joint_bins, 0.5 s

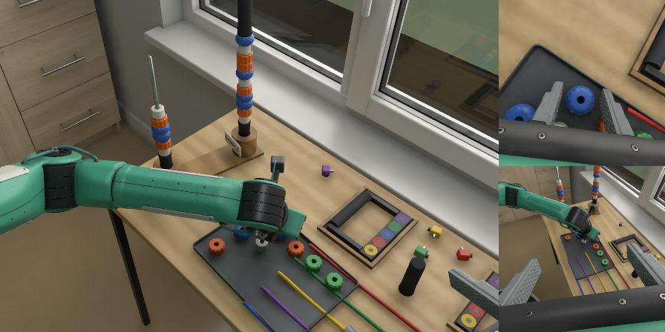R joints 30 58 5 137 -78 73 -13, 434 -221 393, 43 79 -44, 90 -40 16, 110. L joints 56 23 -71 94 -152 89 79, 671 93 32, 51 14 -85, 28 -96 0, 47. Torso joints 460. Base. Camera 160 -249 817, 54 45 -71, 65 -76 1

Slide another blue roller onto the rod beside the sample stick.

128 128 128 128 128 128 128 255 127 127 127 126 127 126 128 17 128 128 128 128
